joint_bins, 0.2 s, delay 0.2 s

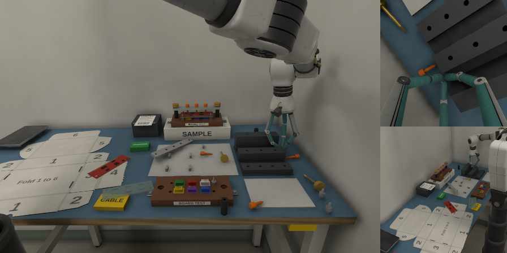R joints 50 60 -61 35 -103 67 120, 511 -692 29, 1 -12 -99, 83 56 -6, 6, tips 0 -9 199, 8 5 199, -8 5 199. Torso joints 527. Base. Camera -218 -435 435, 91 11 -41, 10 -99 -4

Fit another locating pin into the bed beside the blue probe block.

128 128 128 129 128 128 128 0 128 131 126 124 125 125 133 125 125 128 128 128 128
